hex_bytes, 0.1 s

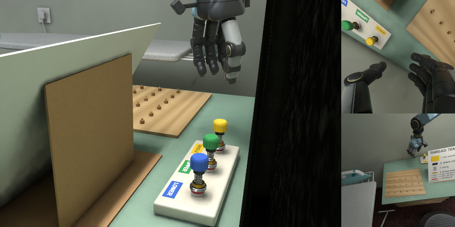R 114 146 706, 11 99 3, -28 0 96, 60, tips 0 -43 175, 30 40 178, 0 40 178, -30 40 178. Camera 1077, 1 34 94, 100 -2 0

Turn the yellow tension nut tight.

done
